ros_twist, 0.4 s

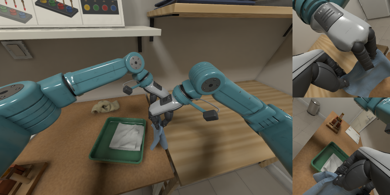R 413 -110 190, 0 0 -100, 30 96 0, 0, tips 15 35 125, 22 49 125, 2 49 126. L 490 -135 191, 0 0 -100, 30 95 0, 0, tips 14 -37 125, 20 -51 126, 4 -50 125. Base. Head -12 38. Camera 201 -18 501, 77 -16 -62, -21 -98 0

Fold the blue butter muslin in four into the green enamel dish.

right_twist: {linear: {x: 0.000, y: 0.009, z: -0.035}, angular: {x: 0.00, y: 0.00, z: 0.02}}
right_gripper: {position: 0.000}
right_thumb: {thumb_x: 0.000, thumb_y: 0.000, thumb_z: 0.000}
right_index: {index_x: 0.000, index_y: 0.000, index_z: 0.000}
right_middle: {middle_x: 0.000, middle_y: 0.000, middle_z: 0.000}
left_twist: {linear: {x: -0.001, y: 0.012, z: -0.036}, angular: {x: 0.00, y: 0.00, z: 0.02}}
left_gripper: {position: 0.000}
left_thumb: {thumb_x: 0.000, thumb_y: 0.000, thumb_z: 0.000}
left_index: {index_x: 0.000, index_y: 0.000, index_z: 0.000}
left_middle: {middle_x: 0.000, middle_y: 0.000, middle_z: 0.000}
cmd_vel: {linear: {x: 0.000, y: 0.000}, angular: {z: 0.000}}
head: {pan: 0.00, tilt: 0.00}
